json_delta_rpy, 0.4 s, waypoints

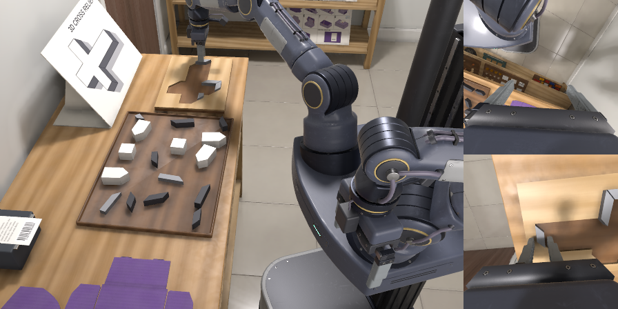R 276 -784 46, 0 0 -100, 35 94 0, 26. L 230 278 297, 0 0 -100, 0 100 0, 110. Base. Camera 534 646 930, -18 -70 -69, -97 26 -1

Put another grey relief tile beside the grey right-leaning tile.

{"right": {"position": {"x": 32.9, "y": 53.6, "z": 25.8}, "rotation": {"roll": 0.1, "pitch": 0.1, "yaw": 6.2}, "grip": 0.27}, "left": {"position": {"x": -0.2, "y": 0.1, "z": 0.0}, "rotation": {"roll": -0.1, "pitch": 0.0, "yaw": 0.0}}, "base": {"forward": 0.1, "left": -0.3, "turn_left": 0.0}}
